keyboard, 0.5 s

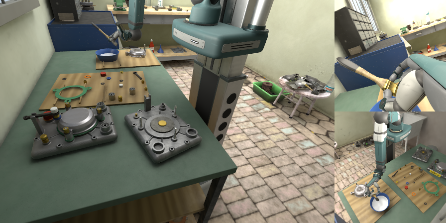R -359 320 1200, -89 45 6, 2 -10 99, 11, tips 16 28 108, 18 63 109, 6 45 62. Base. Camera 1251, 3 59 81, 100 -6 0

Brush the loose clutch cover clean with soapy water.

> d85 r3 w77 k5 e12 j5 x11
